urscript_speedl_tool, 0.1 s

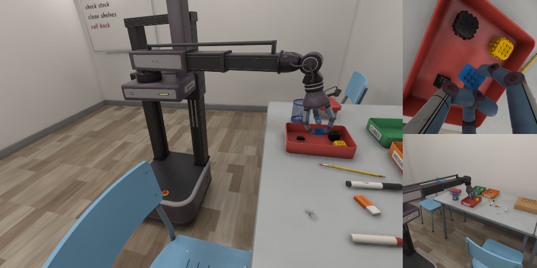R 416 387 697, 20 96 -17, -32 -10 -94, 33, tips 0 28 103, 20 12 148, -20 9 148. Camera 455, -4 47 88, 100 8 0

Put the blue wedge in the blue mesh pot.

speedl(in_tool([0.003, 0.000, -0.006, 0.00, 0.00, 0.00]), a=5)
rq_move(223)
set_thumb([0.000, 0.000, 0.000])
set_index([0.000, 0.000, 0.000])
set_middle([0.000, 0.000, 0.000])
